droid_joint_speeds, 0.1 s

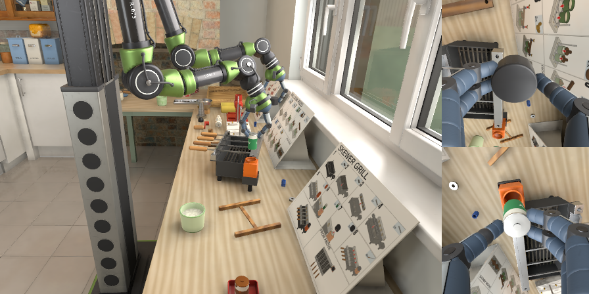R joints -27 -3 100 -25 -73 -133, 456 -67 983, -8 3 -100, -95 30 8, 25, tips 0 -21 145, 12 21 146, -12 21 146. L joints 8 10 92 18 -66 153, 591 265 1026, 0 0 -100, 96 -29 0, 41, tips 0 30 145, 12 -28 146, -12 -29 146. Torso joints 837. Base. Camera 286 -1107 1371, 4 92 -39, 100 -4 1

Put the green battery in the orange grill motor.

[-0.02, 0.02, -0.28, -0.07, 0.23, 0.09, 0.92, 0.000, 0.000, 0.000, 0.000, 0.000, 0.000, 0.000, 0.000, 0.000, 0.00, 0.00, 0.00, 0.00, 0.00, 0.00, 0.79, 0.000, 0.000, 0.000, 0.000, 0.000, 0.000, 0.000, 0.000, 0.000, 0.000, 0.000, 0.000, 0.00]
